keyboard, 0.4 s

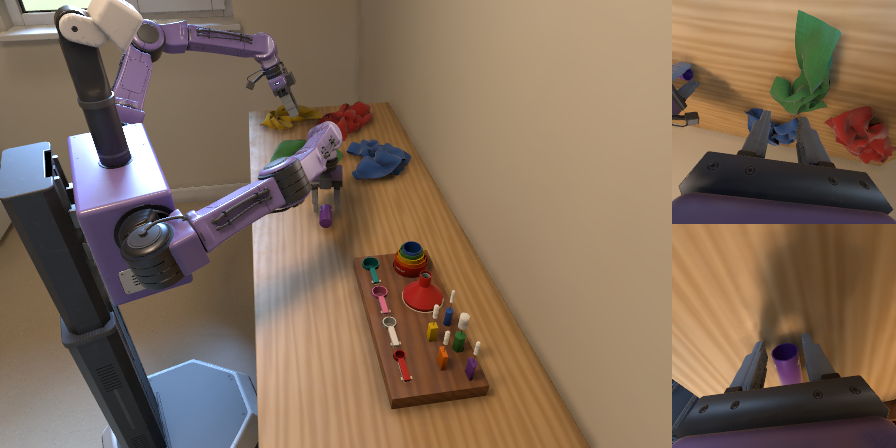R -32 821 1144, 0 99 -13, 100 0 0, 50. L -138 666 1456, 40 91 -14, 1 15 99, 37. Base. Camera 844, 0 61 79, 100 0 0

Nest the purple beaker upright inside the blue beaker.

R> x50
